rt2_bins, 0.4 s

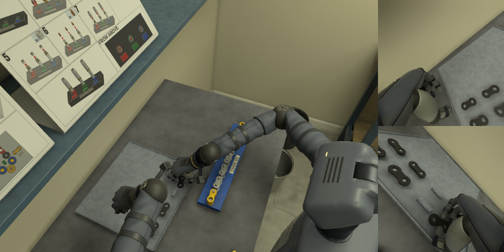R 553 -69 3, 0 0 -100, 88 48 0, 8, tips 17 30 107, 18 61 108, 6 44 68, -10 40 60, -21 40 55. L 549 180 163, 1 0 -100, -97 -23 -1, 19, tips 15 -23 124, 16 -70 125, 6 -43 74, -10 -40 66, -22 -39 60. Base. Camera 121 435 1056, 42 -53 -74, -78 -62 1

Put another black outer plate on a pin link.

0 128 128 133 128 128 128 255 128 128 128 128 128 128 128 129 126 127 129 127 128 128 127 128 128 128 128 128 128 206 128 128 128 128 128 128 128 128 128 128 128 128 128 128 128 128 128 128
